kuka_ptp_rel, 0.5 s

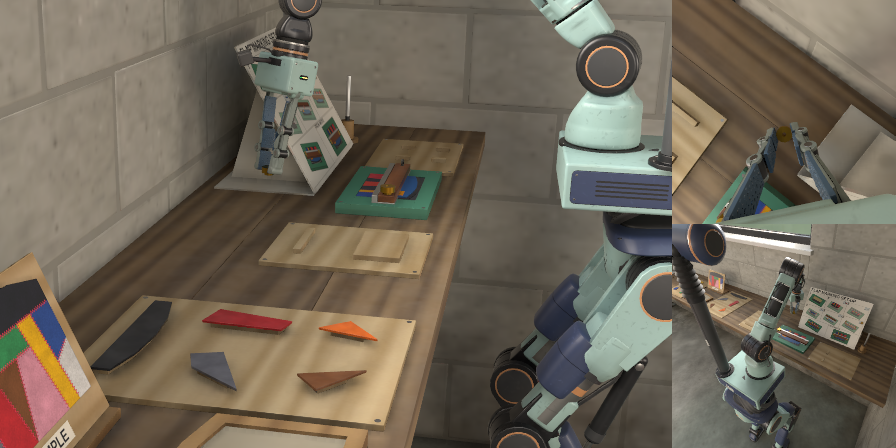R joints 9 39 29 90 -14 45 -29, 604 145 83, 15 16 -98, 77 -64 1, 25. Torso joints 333. Base. Camera 213 1910 525, 15 -94 -30, -99 -16 2

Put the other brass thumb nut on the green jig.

PTP_REL {A1 23.25, A2 -2.05, A3 17.91, A4 12.99, A5 -3.83, A6 7.37, A7 -57.31}
GRIP(0.0)
